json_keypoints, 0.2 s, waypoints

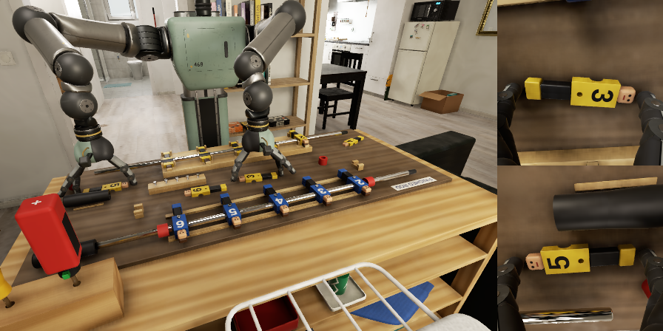R 517 -420 28, 1 0 -100, 0 -100 0, 126, tips 0 -73 145, 23 102 129, 0 72 147, -23 101 131. L 615 7 27, 0 0 -100, -17 -99 0, 126, tips 0 73 145, 23 -102 129, 0 -72 147, -23 -102 129. Base. Camera 1250 -247 424, -83 29 -47, 34 94 -2
{"right": {"points": [515.4, -420.1, 147.9, 516.8, -347.2, 27.8, 516.8, -493.3, 27.9], "thumb": [0.0, -73.2, 144.7], "index": [23.0, 102.4, 129.2], "middle": [0.0, 71.8, 146.7], "ring": [-23.0, 100.5, 131.1]}, "left": {"points": [614.9, 6.8, 147.4, 602.2, -65.0, 27.3, 626.9, 79.0, 27.5], "thumb": [0.0, 73.2, 145.3], "index": [23.0, -102.4, 129.0], "middle": [0.0, -71.8, 146.8], "ring": [-23.0, -102.5, 129.1]}, "base": [0.0, 0.0, 0.000]}

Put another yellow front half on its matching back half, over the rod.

{"right": {"points": [515.6, -420.1, 147.8, 517.0, -352.7, 27.8, 517.0, -487.8, 27.9], "thumb": [0.0, -65.3, 144.7], "index": [23.0, 102.7, 129.8], "middle": [0.0, 64.8, 146.7], "ring": [-23.0, 102.8, 128.9]}, "left": {"points": [615.9, 6.9, 146.6, 603.9, -60.0, 26.4, 627.0, 74.8, 26.9], "thumb": [0.0, 67.2, 145.3], "index": [23.0, -102.4, 128.9], "middle": [0.0, -64.9, 146.8], "ring": [-23.0, -102.5, 129.0]}}
